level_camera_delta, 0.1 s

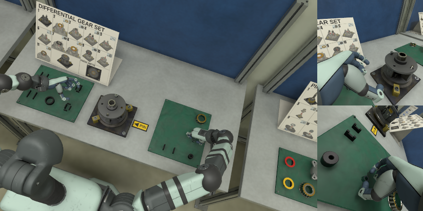R 329 1161 385, -1 100 0, -84 -1 54, 14, tips 14 20 90, 14 58 91, 5 36 62, -8 34 55. L -237 994 520, 66 67 -35, -47 0 -88, 39, tips 12 -4 97, 13 -75 98, 6 -36 62, -8 -34 55. Base. Camera 2039, 12 89 43, 99 -13 0

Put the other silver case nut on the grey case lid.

R501510500500502500501t500500500i500500500m500500500r500500500 L500500500500500500501t501500501i500500500m500500500r500500500 B500500500
